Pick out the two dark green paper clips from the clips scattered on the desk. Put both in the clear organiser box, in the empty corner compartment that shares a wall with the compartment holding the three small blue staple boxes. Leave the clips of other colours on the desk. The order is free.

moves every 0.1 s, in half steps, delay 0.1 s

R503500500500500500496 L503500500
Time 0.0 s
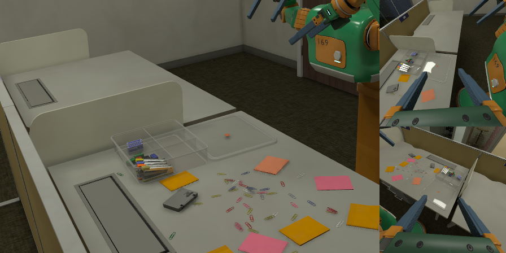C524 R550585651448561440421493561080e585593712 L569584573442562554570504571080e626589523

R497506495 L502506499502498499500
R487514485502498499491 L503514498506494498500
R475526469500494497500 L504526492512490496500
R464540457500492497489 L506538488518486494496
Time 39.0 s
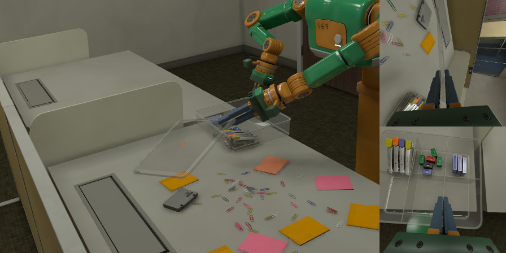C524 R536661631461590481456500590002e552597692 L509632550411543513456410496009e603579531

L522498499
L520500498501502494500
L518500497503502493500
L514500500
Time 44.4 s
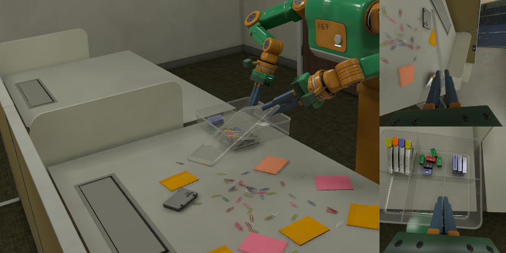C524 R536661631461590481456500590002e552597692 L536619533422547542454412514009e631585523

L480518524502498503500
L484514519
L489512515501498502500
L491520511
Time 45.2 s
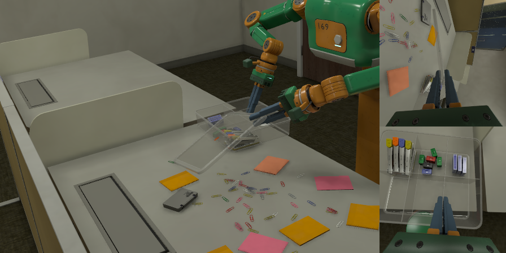C524 R536661631461590481456500590002e552597692 L529628538421545541455411510009e627591524

L501502504498500497500
hold
hold
hold
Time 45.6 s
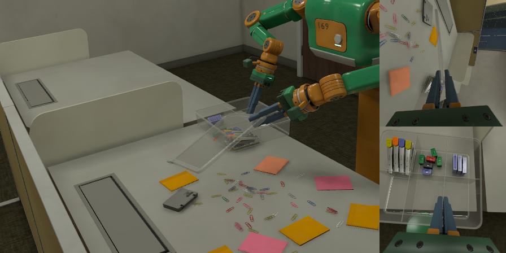C524 R536661631461590481456500590002e552597692 L529628538421547540453412512009e626591524

L501496509503498508500
L502492516506496515500
L500488514506498518500
L500484507507498517500
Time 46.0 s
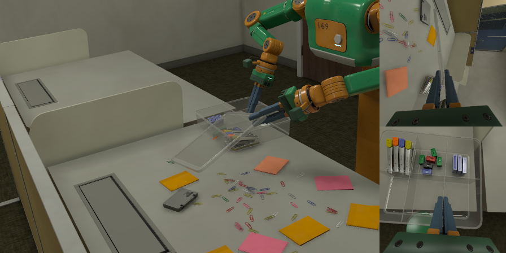C524 R536661631461590481456500590002e552597692 L529627540418540540459409508009e629594525

L503480505505498514500e515518504
L505480507500498507500e514510502
L491484511501496504500e500506503
L476492515502496503500
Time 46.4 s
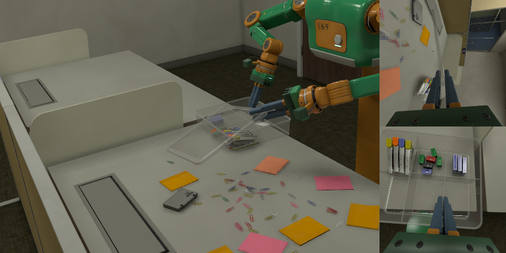C524 R536661631461590481456500590002e552597692 L530624541414533539466406506009e631596525

L467506516502496503500
L469518515501494502500
L483526510501496502500
L496526505500498500500
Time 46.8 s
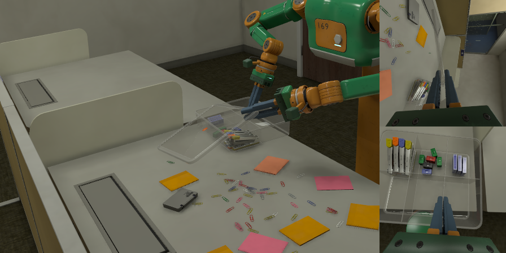C524 R536661631461590481456500590002e552597692 L523626544412531536468405503009e626599527

L502520503497500492500
L504512502495502486500
L506506501494502485500
L506504501495502486500
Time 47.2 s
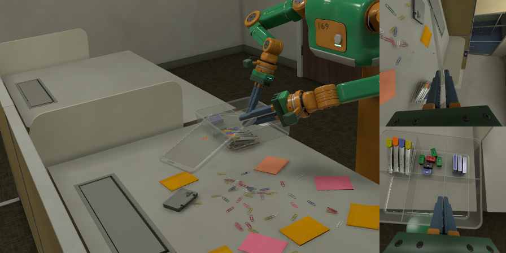C524 R536661631461590481456500590002e552597692 L523630544414537536462408505009e624597526

L504504499495500489500
L502504499497500492500
hold
L501500502499500498500
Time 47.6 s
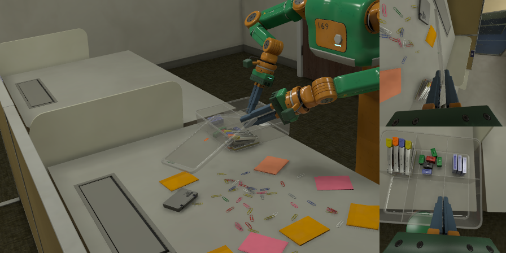C524 R536661631461590481456500590002e552597692 L524630543417544536456411507009e623595526

hold
hold
L507500503498500497500
L512500504498500494500
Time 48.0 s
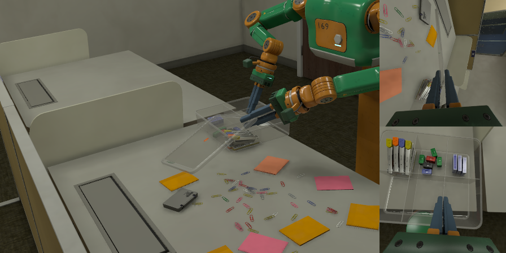C524 R536661631461590481456500590002e552597692 L524630543418544535455411508009e623594526

L516498506498500494500
L520498503498500494500
L518496502500502493500
L516494498500502493500
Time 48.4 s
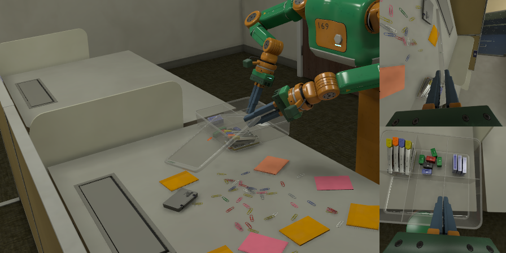C524 R536661631461590481456500590002e552597692 L527630544419547534453412509009e626592525

L513492498499502491500
L512490496499502491500
L511492495499502491500
L511492495497502492500
